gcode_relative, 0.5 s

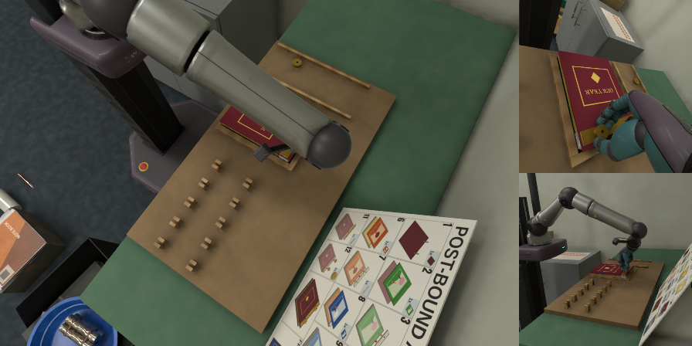R 586 -2 68, 0 0 -100, -70 71 0, 18, tips 15 29 125, 24 62 126, 6 62 126, -10 40 66, -22 39 60. Base. Camera 707 -290 702, -21 27 -94, 84 53 -4

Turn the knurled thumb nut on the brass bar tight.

G91 G1 X0.1 Y0.6 Z-0.4 A0.0 B-0.5 C-31.3 S1.1
M100 (thumb) 1.1 11.6 -4.5
M100 (index) -1.3 -7.0 -2.3
M100 (middle) 0.0 -6.8 -2.5
M100 (ring) 0.1 0.2 -4.5
M100 (little) 0.0 0.6 -3.8
